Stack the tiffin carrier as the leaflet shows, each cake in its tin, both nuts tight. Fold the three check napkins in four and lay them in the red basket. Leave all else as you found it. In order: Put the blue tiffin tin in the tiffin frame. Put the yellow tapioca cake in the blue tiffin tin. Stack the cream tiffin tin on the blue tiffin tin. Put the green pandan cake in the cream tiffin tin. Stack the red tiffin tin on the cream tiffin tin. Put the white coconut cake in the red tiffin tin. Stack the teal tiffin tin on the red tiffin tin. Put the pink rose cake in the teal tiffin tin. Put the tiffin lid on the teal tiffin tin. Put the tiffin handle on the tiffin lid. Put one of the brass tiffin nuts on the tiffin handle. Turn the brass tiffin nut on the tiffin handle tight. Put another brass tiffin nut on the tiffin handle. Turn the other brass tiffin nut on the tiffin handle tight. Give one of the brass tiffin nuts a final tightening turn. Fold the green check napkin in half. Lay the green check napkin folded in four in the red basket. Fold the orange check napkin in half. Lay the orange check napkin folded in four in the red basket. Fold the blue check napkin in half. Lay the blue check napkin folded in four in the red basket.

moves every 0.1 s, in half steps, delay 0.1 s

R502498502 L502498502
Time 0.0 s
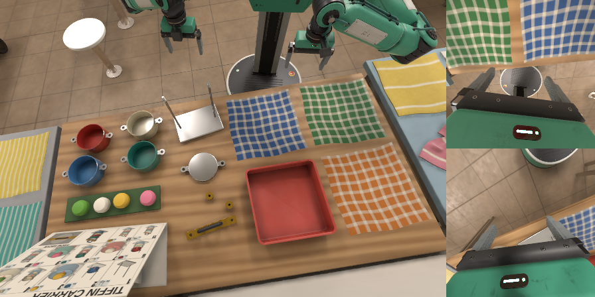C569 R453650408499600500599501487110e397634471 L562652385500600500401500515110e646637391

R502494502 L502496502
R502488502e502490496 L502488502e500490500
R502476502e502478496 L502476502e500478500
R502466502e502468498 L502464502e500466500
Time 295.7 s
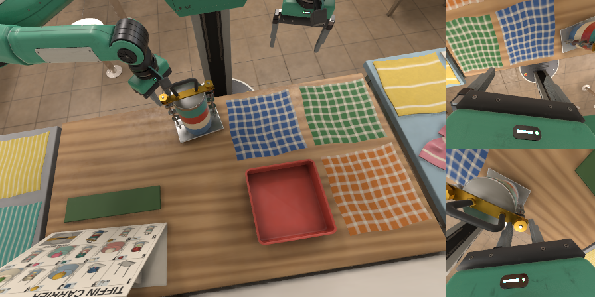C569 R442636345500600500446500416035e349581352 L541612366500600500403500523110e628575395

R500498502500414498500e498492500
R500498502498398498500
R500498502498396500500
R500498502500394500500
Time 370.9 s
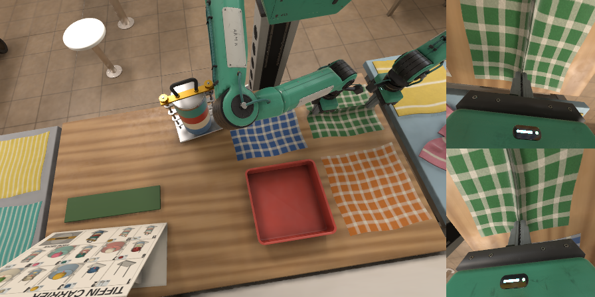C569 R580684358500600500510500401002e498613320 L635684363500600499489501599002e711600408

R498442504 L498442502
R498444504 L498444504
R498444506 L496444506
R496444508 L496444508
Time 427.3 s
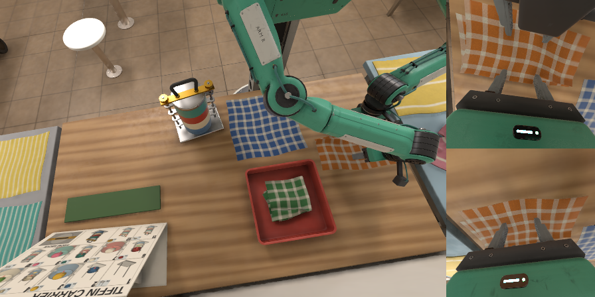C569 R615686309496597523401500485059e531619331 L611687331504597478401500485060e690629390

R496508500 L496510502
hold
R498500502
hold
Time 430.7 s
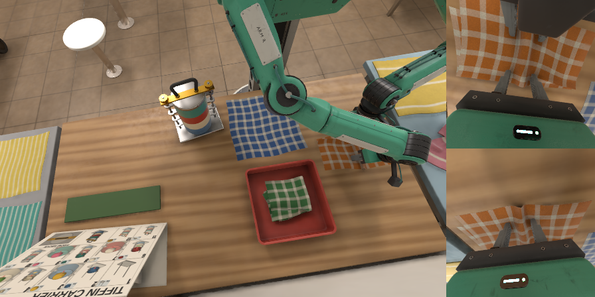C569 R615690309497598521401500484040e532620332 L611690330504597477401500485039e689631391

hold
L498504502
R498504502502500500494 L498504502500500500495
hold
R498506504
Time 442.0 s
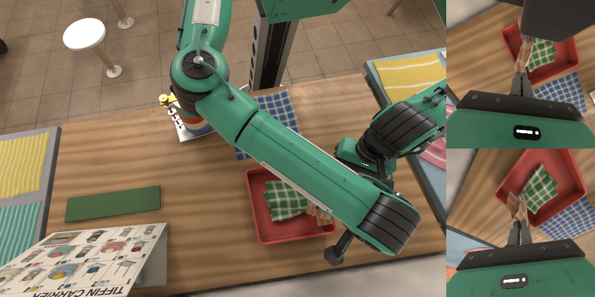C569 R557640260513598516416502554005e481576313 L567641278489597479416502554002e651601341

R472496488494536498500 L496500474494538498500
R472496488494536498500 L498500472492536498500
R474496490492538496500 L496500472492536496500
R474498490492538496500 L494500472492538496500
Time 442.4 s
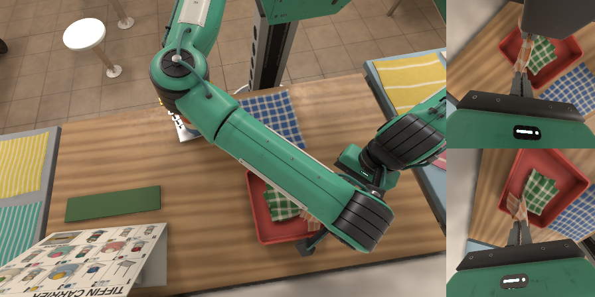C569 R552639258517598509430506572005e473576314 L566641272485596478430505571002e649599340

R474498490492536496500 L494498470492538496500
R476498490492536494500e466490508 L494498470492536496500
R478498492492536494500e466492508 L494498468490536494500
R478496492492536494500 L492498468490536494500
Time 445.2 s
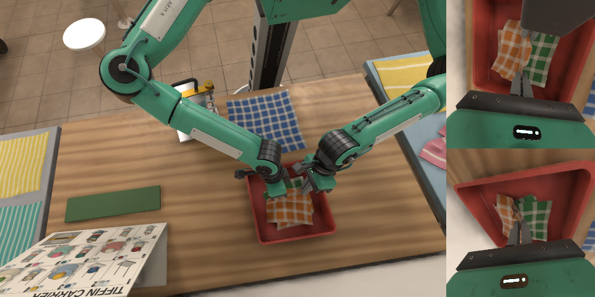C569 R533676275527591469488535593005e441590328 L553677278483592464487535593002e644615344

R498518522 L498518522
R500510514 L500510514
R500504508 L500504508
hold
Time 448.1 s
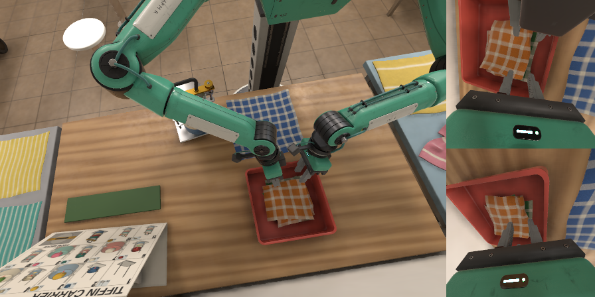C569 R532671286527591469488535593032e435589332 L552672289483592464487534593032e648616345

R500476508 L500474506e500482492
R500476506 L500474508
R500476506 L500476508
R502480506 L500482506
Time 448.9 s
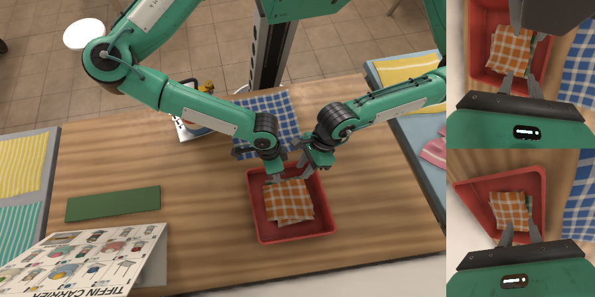C569 R531665288527591470488535593032e433586333 L552666290483592464487534593032e649612344

hold
R502498506 L504498516
R502498512 L506496532
R500498520500498502500e498496500 L513496558
R498498528500494502500e500492500 L515496582500502500503
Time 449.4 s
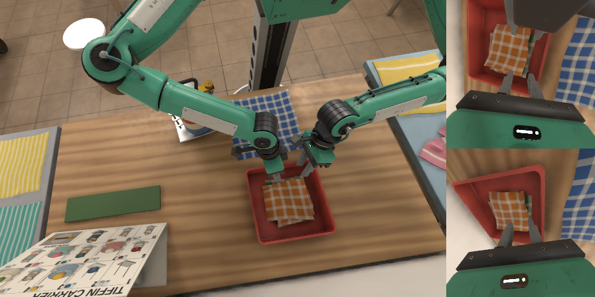C569 R531666289527591470488535593032e433586333 L553666294483592464487535593032e652613346

R498498530500490504500 L517496598502506498500
R498498528500484504500 L517496600502512496503
R498500524500480506500 L511498592504522494500
R496500522500476508500 L505500584504530492500
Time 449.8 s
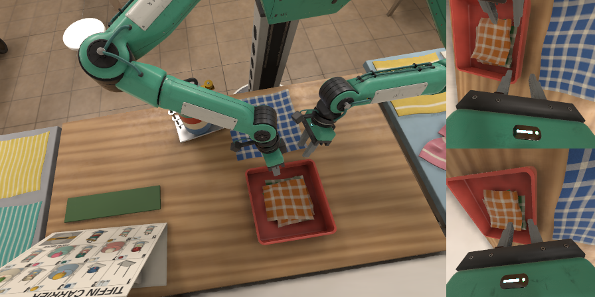C569 R531666295527592473476534591032e432584334 L556666316482592466496534594038e658614349

R498500524500474508500 L499500570504534490500
R498500524500470508500 L495502562504534490505
R498500524500468510500 L493504556506534490500
R498500522500466512500e510484490 L491504554506536490500e492484488
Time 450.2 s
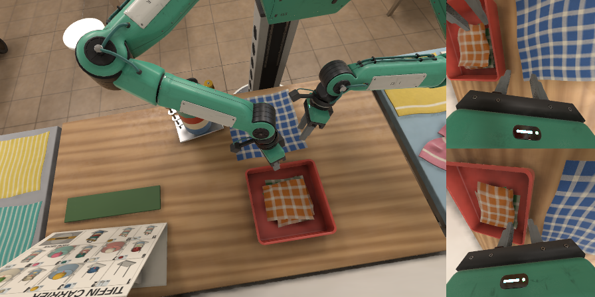C569 R530666299527594478459532585032e431583334 L556666328481594472518531593043e659612349

R500502522502466512500e514484488 L489504552504534490500e488486486
R500504524502466510504e512488490 L487506550504534490505e484490486
R502504524500466510500e512490490 L485506550504534492500e478490486
R502506524500466510506 L481506550504536492500e474490484
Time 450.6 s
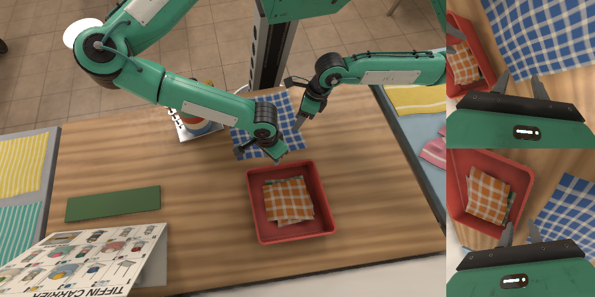C569 R530667303524596485437528572036e433580332 L553668338482596480543526586048e655610346

R502506522500466512500 L479508548504534490500
R502506520500464512503 L477508546504534490505
R504506520502466510500 L477508542504534490500
R504508520502466510504 L475508544504536490500
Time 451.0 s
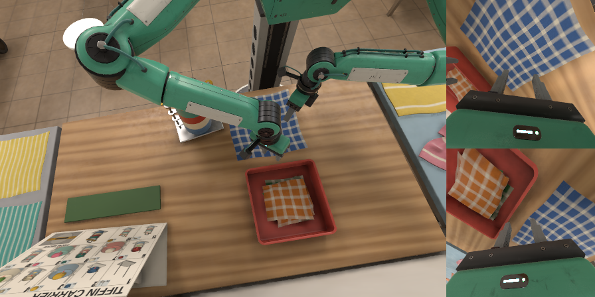C569 R530669307520598490419522554043e437578330 L548670347485598486565520573053e648609342

R504510520500466512500 L475510544504536490500
R504510520500464512503e528492482 L473510542504534490505
R504510520500466510500e526492484 L475510542504534492500
R506508518500466510503 L475508542504534492500
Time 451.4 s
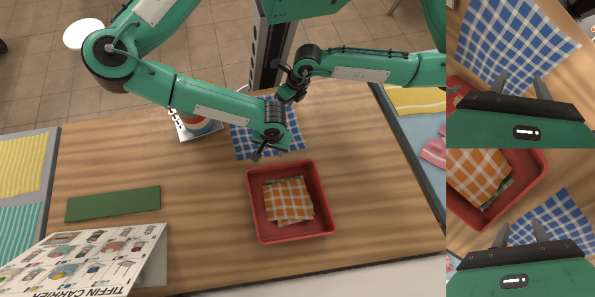C569 R531671311514599496406514532050e441577326 L542672356490599492582513555058e637608339

R506510518500466510500 L475508542504534490500
R506510518500466510504 L473510542504534490500
R506512520502466512500 L467512550504536490500
R506512520502466512503 L463514556504534492500
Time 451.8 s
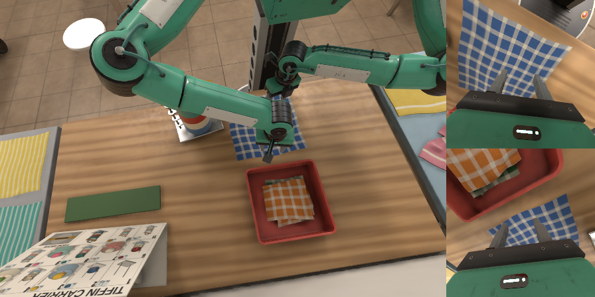C569 R532673314507600498401507508057e447577323 L537674364495600497594505533058e625608337

R508514522500468510500 L461514559504526494500
R508514524500474508500e530500486 L461514559502520494500
R510514522500482506500 L471510544
R508512518500490502500 L482504528500504500500
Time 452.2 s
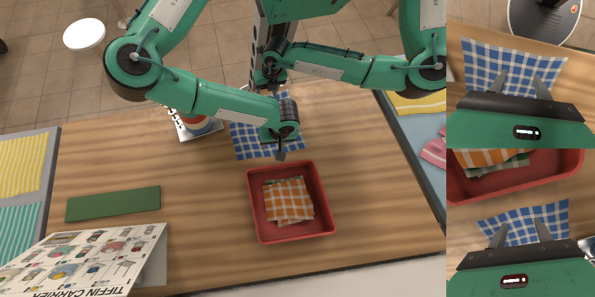C569 R533677318500600500401500487060e453577320 L528677376500600500599500515058e611610338

R506508512 L492502514
R504500506
hold
hold
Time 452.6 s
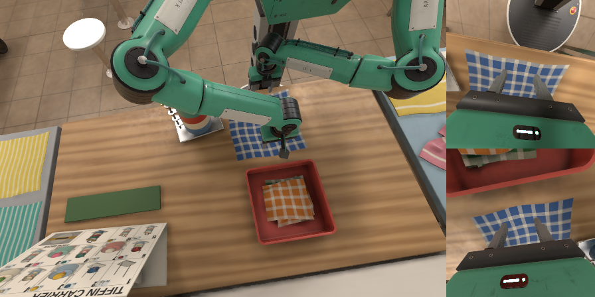C569 R534678320500600500401500484060e453578320 L526678378500600500599500515058e609611338

hold
hold
hold
L502500502
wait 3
R500504502 L500502500
R500508500 L498508498500500500503
R502518500 L496518494
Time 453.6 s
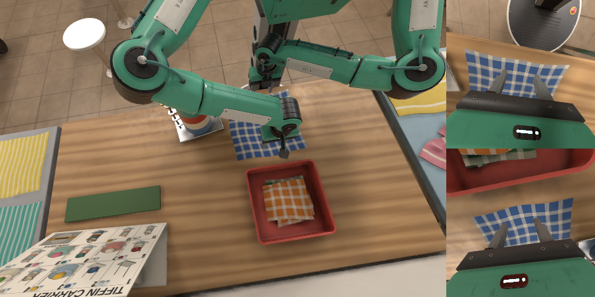C569 R534679320500600500401500484060e453579320 L526679378500600500599500515058e609612339

R502524500500500502503 L496524492
R502530500 L496528494
R502530500498500500500 L496530494
R500528500 L498528498
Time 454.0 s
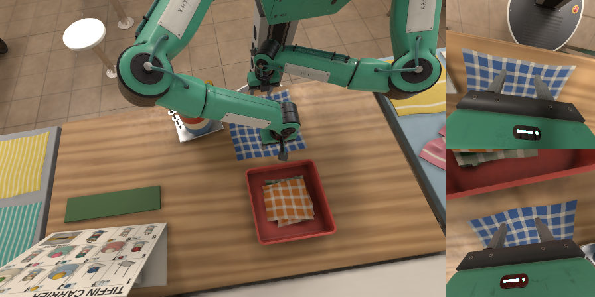C569 R534684319499600500401499484063e455583320 L525684376500600500599500515061e609614340

R500524502 L498524500
R500516502 L500518502
R502510502 L502510500
L502504500
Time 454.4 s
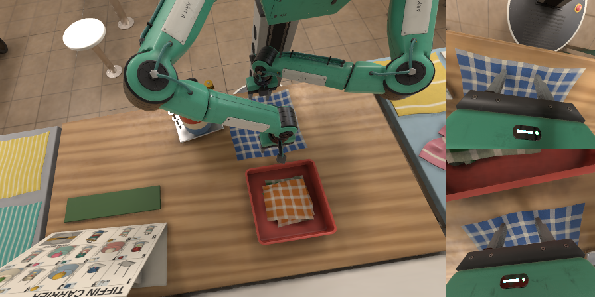C569 R534689319500600500401500485063e456585320 L525689376500600500599500515061e609616340

hold
hold
hold
R500500502
R500502502 L502500502
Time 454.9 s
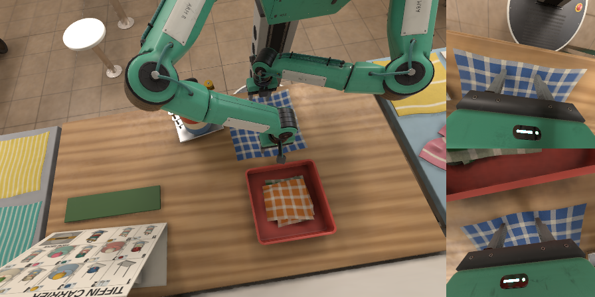C569 R534690319500600500401500485063e456586320 L525689376500600500599500515061e609616341

R500504502 L502502502
R502504502
R502504502 L502502502
R502504502
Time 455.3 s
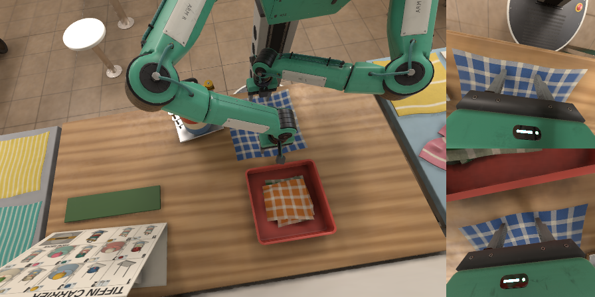C569 R534691319500600500401500485063e456586320 L525690376500600500599500515061e609616341

R502504502
L500500502
L500502502
hold
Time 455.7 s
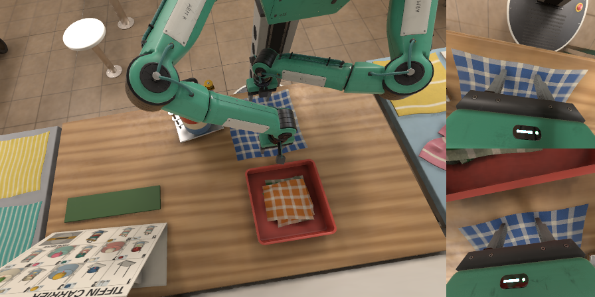C569 R534691319500600499401500485063e456586320 L525691376500600500599500515061e609617341

L502502502
hold
hold
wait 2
L502502502500500498500
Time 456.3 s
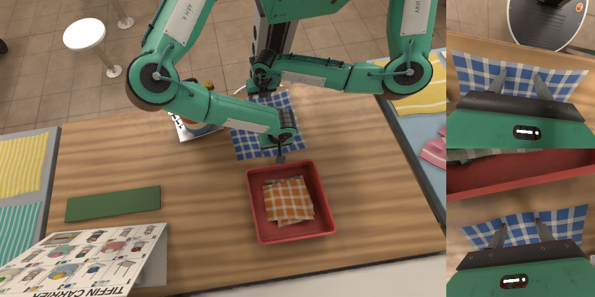C569 R534691319500600499401500485063e456586320 L525691376500600500599500515061e609617341

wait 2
L502504502
hold
R500502502 L502502502
hold
R500504502
hold
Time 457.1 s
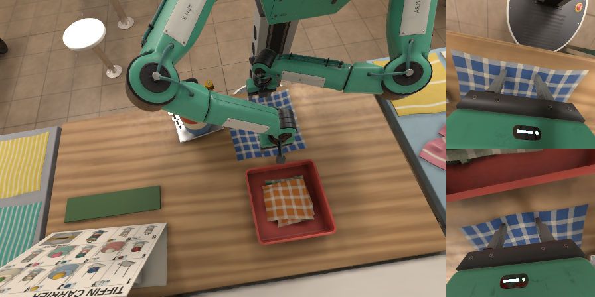C569 R534691319500600499401500485063e456587320 L525691376500600500599500515061e608617341

hold
hold
L502504502
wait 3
R500506502
hold
R500504502500500502494 L502502502500500500496
L502504502
hold
R500506502
R500506502500500500495 L502504502500500500494
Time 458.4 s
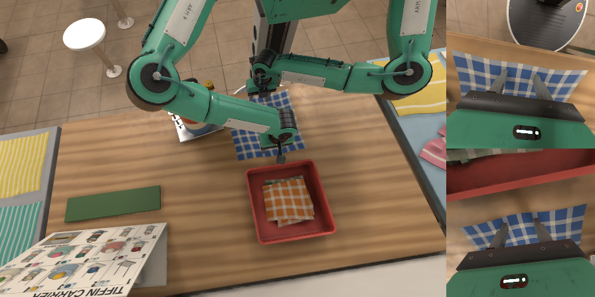C569 R534691319500600499401500485057e456587320 L525691376500600500599500515057e608617341

R500504502
hold
hold
R500506502500500502494 L502504502500500500495
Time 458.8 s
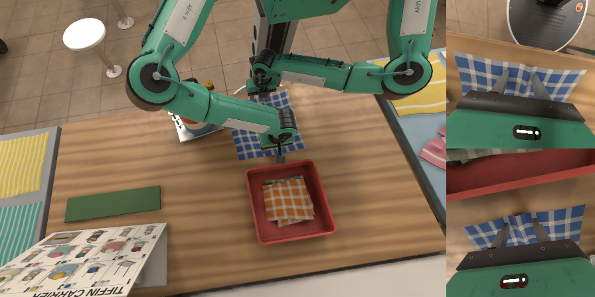C569 R534691319500600499401500485052e456587320 L525691376500600500599500515051e608617341

hold
hold
R500504502
R500504502500500500495 L502504500500500500494
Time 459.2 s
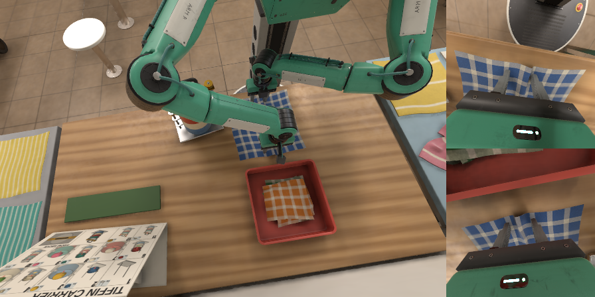C569 R534691319500600499401500484046e456587320 L525691376500600500599500515047e608617341

hold
hold
R500506502 L502502502
R500506502500500502495 L502504502500500498495
hold
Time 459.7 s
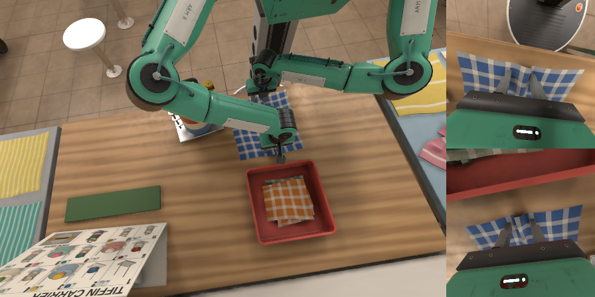C569 R534691319500600499401500484036e456587320 L525691376500600500599500515036e608617341

hold
R498504504
R498504504500500500495 L502504502500500500494
hold
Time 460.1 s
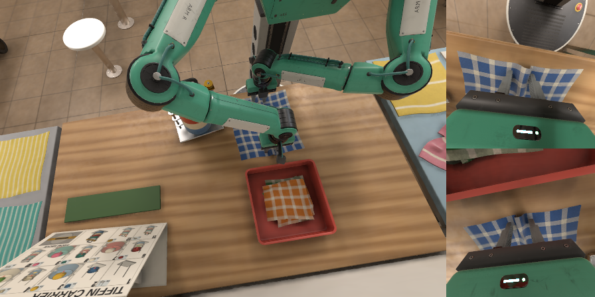C569 R534691319500600499401500484031e456587320 L524691376501600500599499515030e608617341

R500506502
hold
R500504502502500502494 L502504502500500500495
hold
R500506502
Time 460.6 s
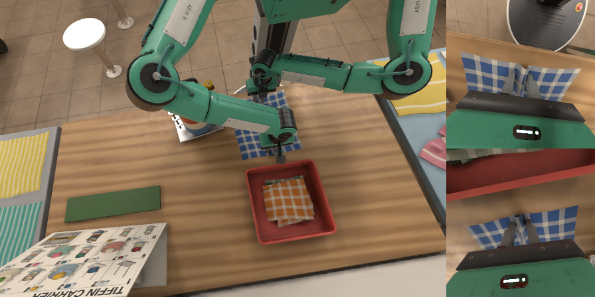C569 R534691319500600500401500484025e456587320 L524691376500600500599500515025e608617341

hold
R500506502500500500495 L502504502500500500495
R500504502
hold
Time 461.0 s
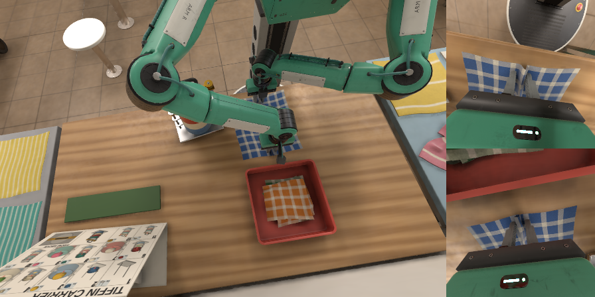C569 R534691319500600500401500484020e456587320 L524691376500600500599500515020e608617341

hold
R500506502500500500495 L502504502500500498494
hold
hold
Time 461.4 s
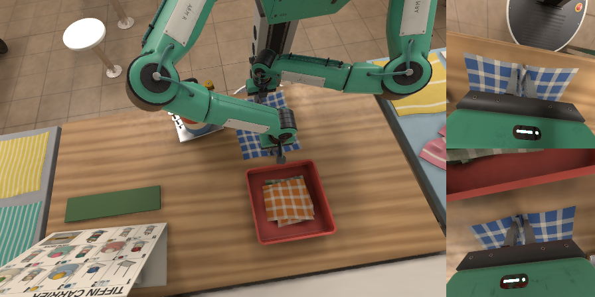C569 R534691319500600500401500484015e456587320 L524691376501600500599499515014e608617341

hold
R500504502500502502494 L504504502500500500496
hold
hold
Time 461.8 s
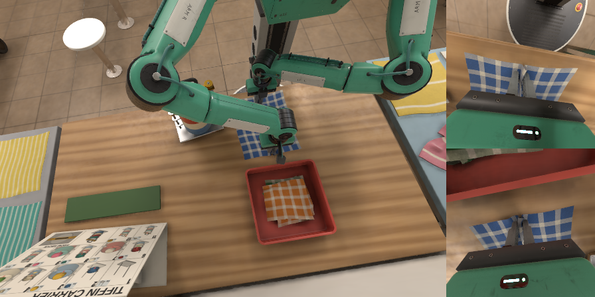C569 R534691319500600500401500485011e456587320 L525691376501600500599499515010e608617341

R498506502 L502504502
R498506502500500500496 L502504502500500500497
R498504502500500500504 L502504502500500500497
R500506504500500500505
hold
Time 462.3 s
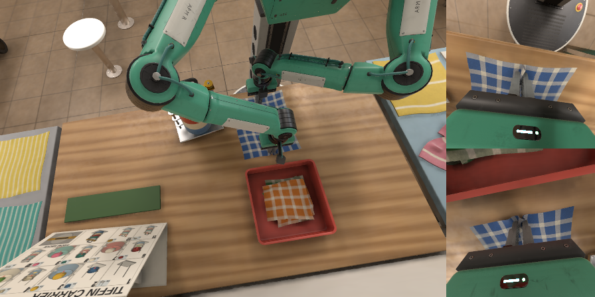C569 R534691319500600499401500485010e456587320 L525691376500600500599500515005e608617341

R500506502500500502490 L502504502500500500495
hold
R500504502
hold
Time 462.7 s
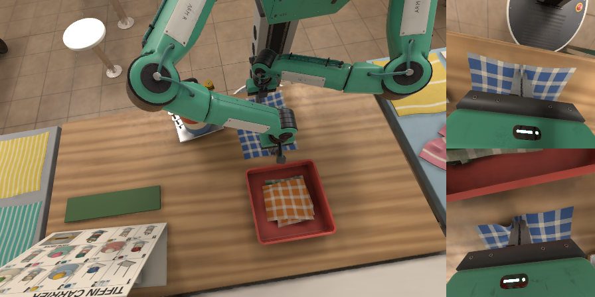C569 R534691319500600499401500485002e456587320 L525691376500600500599500515002e608617341

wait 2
R498498502 L502498502
R498490502 L502490502
R500476502 L502474502
R502460502 L502460502
R504452502 L502454502
